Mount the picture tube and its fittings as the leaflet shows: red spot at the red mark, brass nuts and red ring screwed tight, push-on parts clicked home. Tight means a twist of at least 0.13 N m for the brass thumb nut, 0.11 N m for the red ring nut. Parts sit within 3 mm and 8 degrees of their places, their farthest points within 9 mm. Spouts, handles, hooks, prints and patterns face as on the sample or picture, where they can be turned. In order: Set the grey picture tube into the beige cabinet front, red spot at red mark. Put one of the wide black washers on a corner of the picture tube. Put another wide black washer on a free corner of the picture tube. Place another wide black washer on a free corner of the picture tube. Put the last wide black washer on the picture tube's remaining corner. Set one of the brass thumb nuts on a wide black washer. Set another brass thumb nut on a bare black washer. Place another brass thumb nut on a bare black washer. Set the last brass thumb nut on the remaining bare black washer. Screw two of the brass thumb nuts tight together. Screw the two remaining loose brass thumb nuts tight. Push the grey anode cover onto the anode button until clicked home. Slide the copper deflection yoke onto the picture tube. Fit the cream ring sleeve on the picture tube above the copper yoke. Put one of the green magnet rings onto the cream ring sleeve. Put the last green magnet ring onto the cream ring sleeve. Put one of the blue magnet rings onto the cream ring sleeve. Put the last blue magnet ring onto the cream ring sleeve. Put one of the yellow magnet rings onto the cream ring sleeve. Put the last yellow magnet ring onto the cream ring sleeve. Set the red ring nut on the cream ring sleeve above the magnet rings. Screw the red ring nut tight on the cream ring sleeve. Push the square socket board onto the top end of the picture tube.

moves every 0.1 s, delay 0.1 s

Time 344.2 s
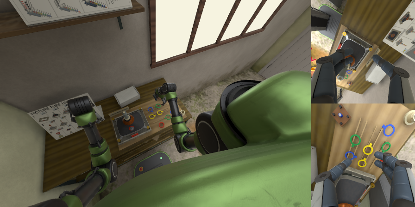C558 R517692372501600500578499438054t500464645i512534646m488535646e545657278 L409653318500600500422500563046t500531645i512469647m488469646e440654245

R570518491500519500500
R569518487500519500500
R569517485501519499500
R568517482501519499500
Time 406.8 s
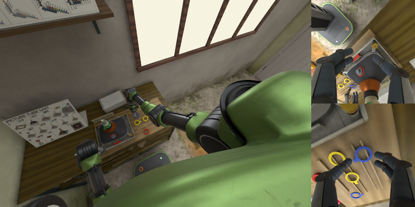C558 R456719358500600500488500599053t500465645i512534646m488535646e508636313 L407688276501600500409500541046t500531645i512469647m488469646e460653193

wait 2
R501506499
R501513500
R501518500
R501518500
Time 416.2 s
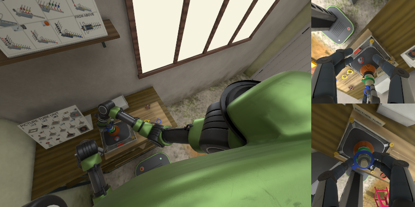C558 R414690317486598510551498586043t500470645i512529647m488530647e508647287 L407688276501600500409500541046t500531645i512469647m488469646e460653194

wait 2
R501501500501500500500
R501503500
R501505500
R502506500
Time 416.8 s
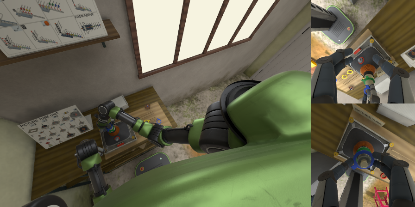C558 R414691317486598511551498586043t500470645i512529647m488530647e508647287 L407688276501600500409500541046t500531645i512469647m488469646e460653194

R502505500
R502504500
R501503499
R500502499
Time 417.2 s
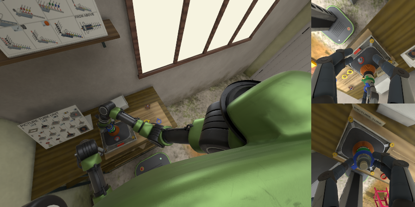C558 R414693317486598511551497586043t500470645i512529647m488530647e508647287 L407688276501600500409500541046t500531645i512469647m488469646e460653194

R500502500500500499500
hold
R500501500499500497500
R500500500498500496500
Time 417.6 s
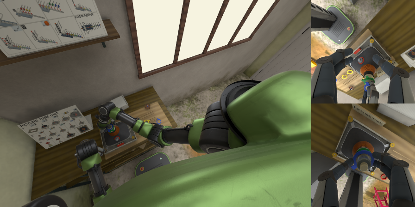C558 R414694317487599511551497586043t500470645i512529647m488530647e507646288 L407688276501600500409500541046t500531645i512469647m488469646e460653194

R499500500497500495500
R500500500496500494500
R500501500496500494500
R501501500497500495500
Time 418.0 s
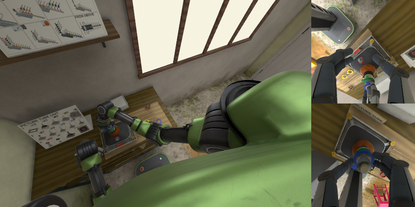C558 R413694317493599508551497586043t500470645i512529647m488530647e503644290 L407688276501600500409500541046t500531645i512469647m488469646e460653194

R501501500498500496500
hold
hold
hold
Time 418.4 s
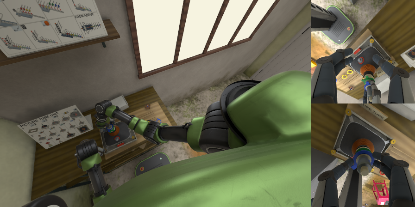C558 R413695317497600505551497586043t500470645i512529647m488530647e501643290 L407688276501600500409500541046t500531645i512469647m488469646e460653194

hold
R501502500498500497500
R500505500497500495500
R500509500497500495500
R500511500
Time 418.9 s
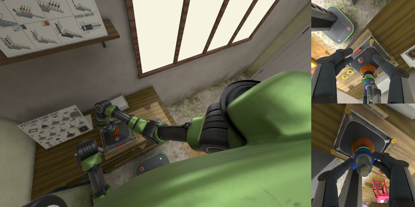C558 R413696317500600503551497586043t500470645i512529647m488530647e499641292 L407688276501600500409500541046t500531645i512469647m488469646e460653194

R501512499
R502510499
R502506499500500500500
hold
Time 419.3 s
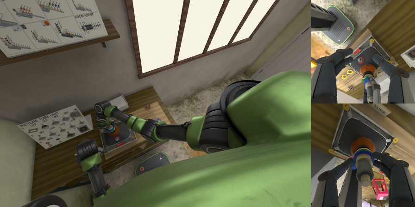C558 R413699317502600502551497586043t500470645i512529647m488530647e498640292 L407688276501600500409500541046t500531645i512469647m488469646e460653193

hold
hold
Rt500508498i500493498m500492498
Rt500503500i500498500m500497500
Rt500499500i500501500m500501500
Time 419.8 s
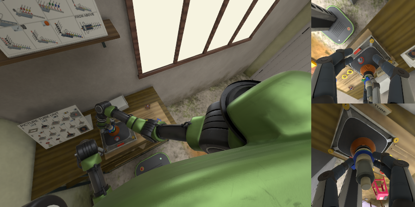C558 R413700317502600502551497586043t500470645i512529646m488530647e498640292 L407688276501600500409500541046t500531645i512469647m488469646e460653194

Rt500498500i500502500m500502500
Rt500497500i500503500m500504500
Rt500497500i500503500
hold
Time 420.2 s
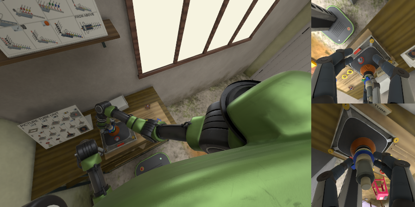C558 R413700317502600502551497586049t500467645i512532647m488533647e498640292 L407688276501600500409500541046t500531645i512469647m488469646e460653194

Ri500502500
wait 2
R501491499
R503483499t500499500
R514479499500501500500
